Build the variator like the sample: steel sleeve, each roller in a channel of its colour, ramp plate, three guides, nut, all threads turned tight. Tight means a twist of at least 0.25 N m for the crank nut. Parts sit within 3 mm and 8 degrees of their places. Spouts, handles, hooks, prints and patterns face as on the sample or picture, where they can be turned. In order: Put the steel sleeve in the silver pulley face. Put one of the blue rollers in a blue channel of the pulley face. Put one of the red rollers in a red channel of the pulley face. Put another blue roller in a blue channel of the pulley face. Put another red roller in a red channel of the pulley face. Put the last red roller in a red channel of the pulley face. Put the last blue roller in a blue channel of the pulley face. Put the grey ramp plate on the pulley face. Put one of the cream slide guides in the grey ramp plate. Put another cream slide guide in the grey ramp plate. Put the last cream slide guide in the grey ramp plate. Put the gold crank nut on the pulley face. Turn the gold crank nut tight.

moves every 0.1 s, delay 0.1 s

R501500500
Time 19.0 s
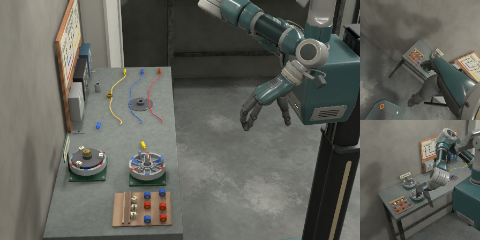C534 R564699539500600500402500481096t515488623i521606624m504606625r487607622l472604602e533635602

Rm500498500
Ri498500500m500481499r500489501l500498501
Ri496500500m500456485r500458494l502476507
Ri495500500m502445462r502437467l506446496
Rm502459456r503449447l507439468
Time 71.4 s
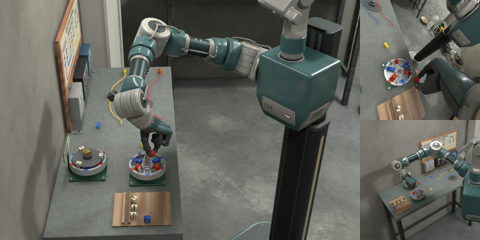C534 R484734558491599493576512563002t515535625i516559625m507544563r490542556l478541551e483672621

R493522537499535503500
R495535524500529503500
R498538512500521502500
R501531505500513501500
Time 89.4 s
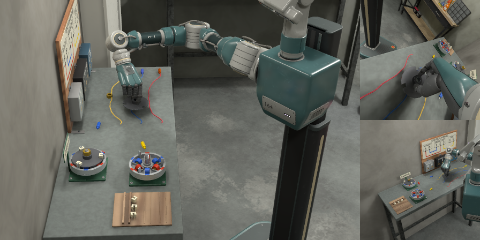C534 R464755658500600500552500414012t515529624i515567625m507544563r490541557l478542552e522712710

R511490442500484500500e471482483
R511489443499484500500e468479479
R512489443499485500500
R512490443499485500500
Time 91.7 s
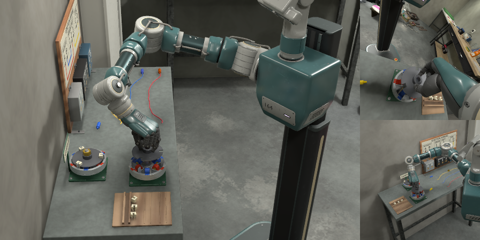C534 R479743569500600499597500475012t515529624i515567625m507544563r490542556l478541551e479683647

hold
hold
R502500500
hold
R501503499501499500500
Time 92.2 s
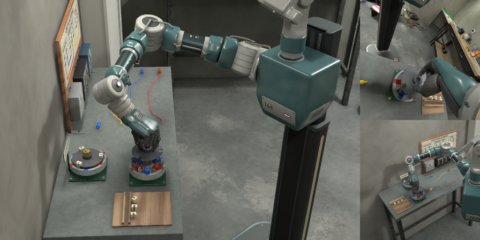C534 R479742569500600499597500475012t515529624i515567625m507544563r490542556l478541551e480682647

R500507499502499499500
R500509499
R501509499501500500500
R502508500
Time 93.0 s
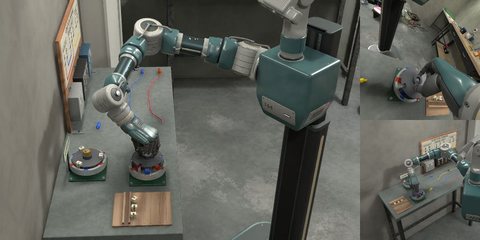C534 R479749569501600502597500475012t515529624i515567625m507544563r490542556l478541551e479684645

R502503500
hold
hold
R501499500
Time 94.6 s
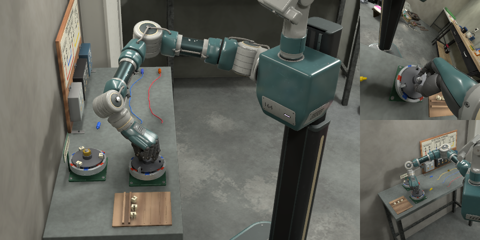C534 R479753569501600502597500475012t515529624i515567625m507544563r490542556l478541551e478686644

R501500501t501514496i502485495r500501500
Rt500505499i500495499
R501499500t500499500i500501500r500499500
Rt500499500i500501500r500499500
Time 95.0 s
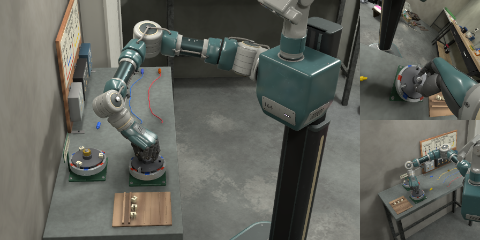C534 R479753569501600502597500475012t515528624i515567625m507544563r490543556l478541551e479686644

Rt500498500i500502500
Rt500498500i500502500
Rt500494500i500504500m500500502r500500501l500499501
Rm500499506r500498503
Ri500501500r500499506l501498505
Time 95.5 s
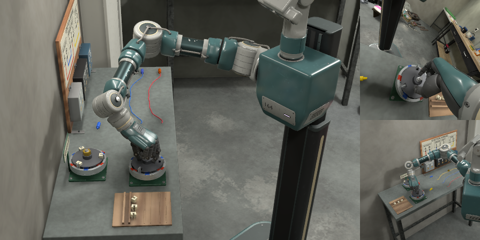C534 R479753569501600502597500475020t515523624i515572625m507544564r490542557l478541551e478686644

Rm500500506l501499504
Rm499500506r500500503
Rr500500502l500501503
Rr500500502
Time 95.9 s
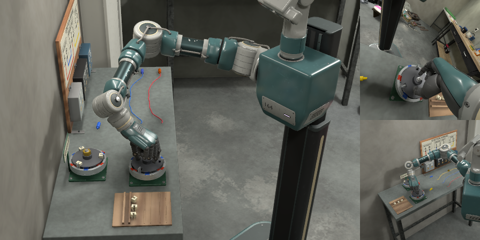C534 R479753569501600502597500475022t515521624i515573625m506543572r490540562l479540556e478686644

Rr500500502
Rm500500501r500500502l500500501
R502498500r500500502
R502493500l500499501
R501487497500499500500
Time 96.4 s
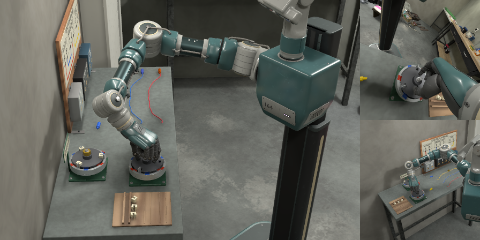C534 R479753569501600502597500476022t515521624i515573625m506543574r490540565l478540558e479686644

R498487483500498500500
R495492465500496500500t500502500i500497500l501500501
R493500451500494500500t500505500i500495500
R493506445499492500500
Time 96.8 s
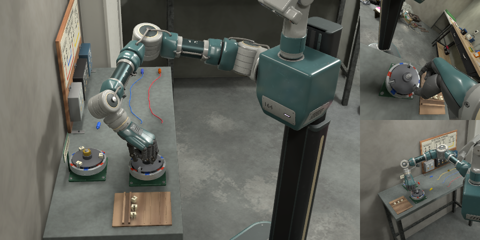C534 R476749556501600502598499481019t515523624i515571625m506543574r490540566l479539559e479685629

R492509445499491501500t500504500i500495500
R492509447499491501500t500501500i500498500
R494509454499493501500t501507498i501492498m500501499r500500499l500500499
R496509464499495501500t500499500i500499500m500501500r499500500l500499500
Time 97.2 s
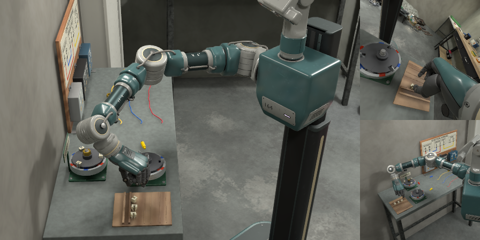C534 R472753533501600501600499493012t515527624i516566625m506543574r490540566l479539559e485693600

R498510479499497501500t500506499i500493499m500500499r500500499l500500499
R500510492t499498501i499502501m500500501r500500501l500500501
R501506499t500504500i500496499r501500500l501500500
Rt500498501i500504501r500500501l500500501
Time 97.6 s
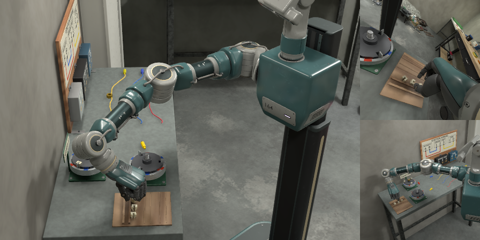C534 R471756527500600500600500496009t515529624i515563625m506543573r490540566l479539559e490697591

hold
hold
R502504501
R502509501500499500500
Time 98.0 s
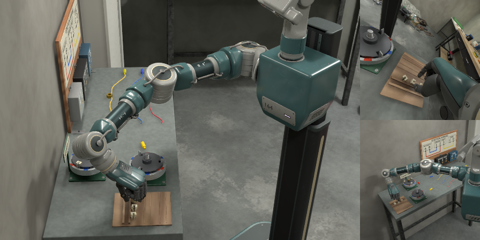C534 R471757527500600500600500496011t515528624i516566626m506544574r490540566l479539560e490697591

R502512501
R503512501t500504500i500496500
R502509501t500506500i500494500
R502504501i500494500
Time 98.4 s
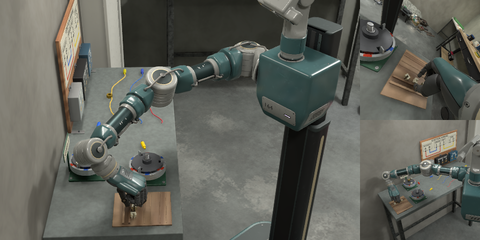C534 R471762528500600500600500497009t515530624i516564626m506544574r490540566l479539560e491700590

Rt500505500i500493500
R503500501t500502499i500496499l500500499
R506500501t500503499m500500498r500500498l500500498
R509500501m500500497r500500497
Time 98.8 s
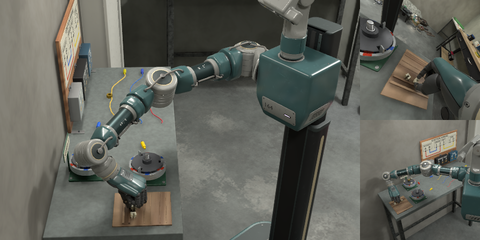C534 R472762528500600500600500497004t515532625i515559626m506544574r490540566l478539560e491700590

R509500501l501500498
R507501501m500500498
R505502501
R503503500
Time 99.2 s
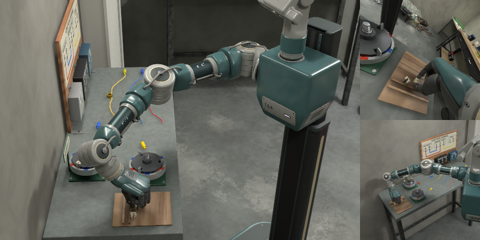C534 R474763528500600500600500497005t515532625i516560626m506544571r490540564l479539557e489699592

hold
hold
hold
R501496501t501508498i501494498m500500499r500501499l500501499
R502489503500498500500t502512496i502490496m500500497r500500497l500500498
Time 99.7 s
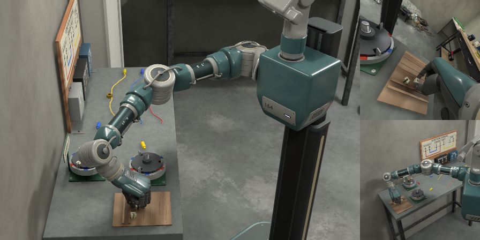C534 R475763528500600500600500497004t515532625i516560626m506544571r490540563l479539557e489699593

R505480510499491500500t502514496i502488496r500500497l500500498
R508475518499482500500i502488496m500500497r500500497l500500498e497480510
R510478525499474500500m500500497r500500497l501501498
R511484527499468500500m500500497l501501498
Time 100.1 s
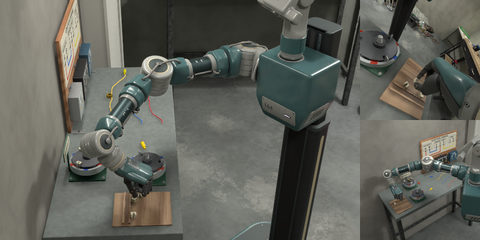C534 R476755533500600499599500515003t515534624i516558625m506544568r490540560l479540555e487694596

R511489529499465500500i501491497m500500497r500501497l500501498
R511492530499464499500t500506498i501494498m500500497l500500498
R511493530499464499500t499496502i499505502m500499509r500500508l500498507
R511493529499464499500t499499502i499502502
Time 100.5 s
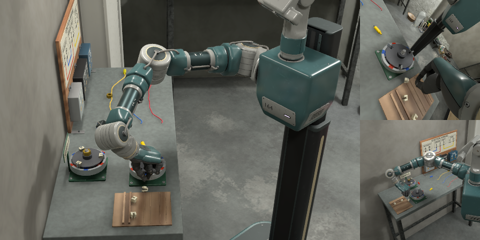C534 R481751546502600497578500563000t516540623i517551623m506544564r490541557l479541552e485687602

R511493529500464499500t499501501e499480514
R511492529500465499500t500504501i500497501e500477514
R511493528500467499500t500501500e499482516
R507496517500480499500t501507498i501493498m500500499r500500499l500501499e499492510
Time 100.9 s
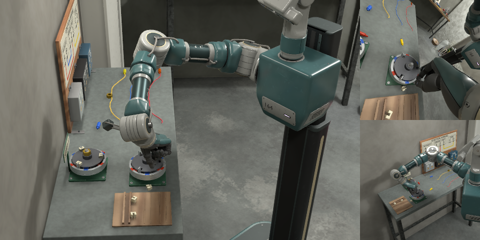C534 R486747560505600498529501596000t515540625i516554626m506543574r491541566l479539560e484677612

Rt501513495i502487495m500500497r500500497l501500497
R501500499t501514495i502488495l501500497
Rt500503500i500501500m500500497r499500497l501500497
Rt500503500l500501499
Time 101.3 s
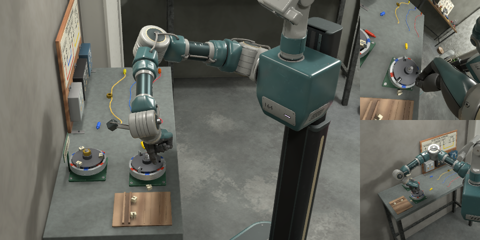C534 R486747561506600498524500597000t514540625i517549625m506543571r491540563l479539557e484676613

Rt501503499i500503501m500500501r500500501l500500501
Rm500500503r500500502l500500502
Rr500500503l500500502
Rt501507498i501496499m500500501r500500501
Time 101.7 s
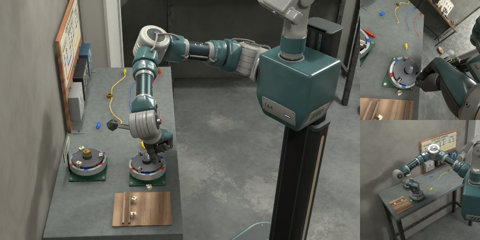C534 R486747561506600498524500597000t515540625i517552626m506543572r490540564l479539558e484676613

Ri501495498m500500498r500500499l500500499
R501498500t500506498i500496498r500500498
R501493499500502501500t500499499i499502500m500500499r500500499
R501490495501508503500t500490500i498510501m500500502r500500502l500500501
R499491487503518507500t501486500i499514500m500500503l500500502
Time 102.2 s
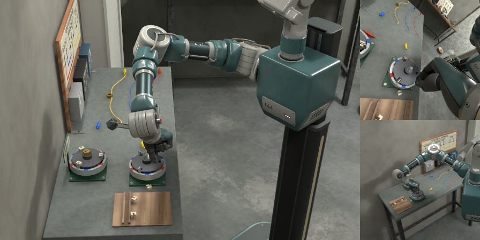C534 R486746561505600498525500597000t514541624i517553626m506543571r490540563l478539557e484676613

R497496481505526510500t500488500r500500502
R497506479506530511500r500500501
R497515481507532510500i499503500
R499521486509532509500
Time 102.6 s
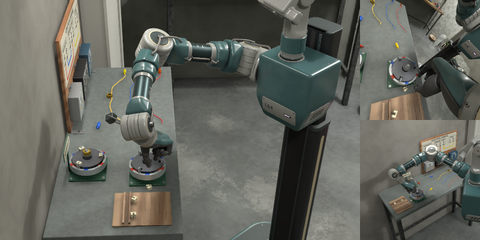C534 R484745554493600505557500582012t515528624i516566626m506543574r490540566l478539559e487677605

R500524491509531509500
R501523495509527507500
R501520497507522505500
R501516498504513503500t500501500
